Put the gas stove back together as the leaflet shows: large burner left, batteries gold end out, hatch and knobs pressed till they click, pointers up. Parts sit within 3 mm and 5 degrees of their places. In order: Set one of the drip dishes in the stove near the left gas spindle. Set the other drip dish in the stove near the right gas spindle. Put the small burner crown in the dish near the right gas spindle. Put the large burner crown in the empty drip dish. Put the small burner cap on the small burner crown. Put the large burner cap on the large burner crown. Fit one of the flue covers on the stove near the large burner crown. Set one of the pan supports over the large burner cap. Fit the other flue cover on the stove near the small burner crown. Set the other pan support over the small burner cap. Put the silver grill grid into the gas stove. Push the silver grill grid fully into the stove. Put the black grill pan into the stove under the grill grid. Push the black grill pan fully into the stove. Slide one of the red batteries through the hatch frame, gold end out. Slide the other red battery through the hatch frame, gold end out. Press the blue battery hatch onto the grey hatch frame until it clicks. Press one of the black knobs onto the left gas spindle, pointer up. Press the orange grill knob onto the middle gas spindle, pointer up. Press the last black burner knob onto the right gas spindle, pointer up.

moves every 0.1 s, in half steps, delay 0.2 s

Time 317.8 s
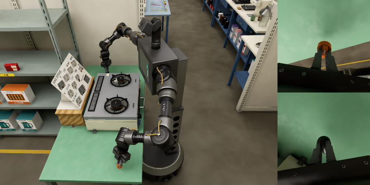C540 R407797682496600499557503582012e456691701 L459796418477596483574505433012e525706401

hold
B498500499
B493500495
B484500490
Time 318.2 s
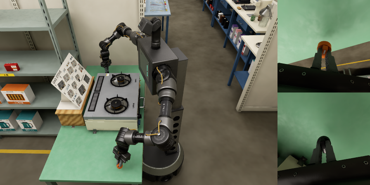C540 R407797683496600499557503582012e456691701 L459796418477596483574505433012e525706401

B475500485
B467501480
R509496504 B460501475
L501498502 B452501472
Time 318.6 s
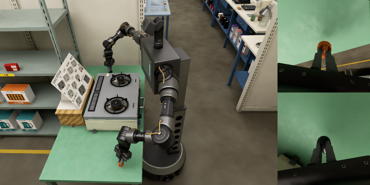C540 R418797688496600499560503580012e465691704 L462797422477596483572505430012e527706403

B445501470
B441502466
B436502462
B433503460
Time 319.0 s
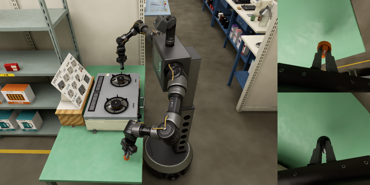C540 R450797703496600499566503575012e497691714 L471797434475596485565505424012e533706409

B431503460
B429503460
B429503461
B430503460
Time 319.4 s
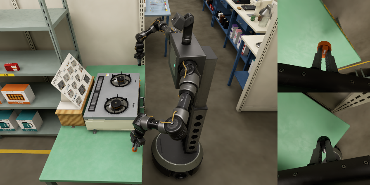C540 R492797718496600500574503567012e544691724 L483796448474596488557505418012e543706417

B431503461
B434502463
B438502465
B443502467
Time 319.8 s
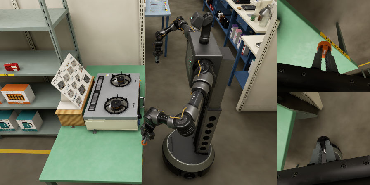C540 R547797729496600500582504556012e594691729 L502796463472596492545505411012e555706424

B448502469
B454502474
B462501479
B469501484
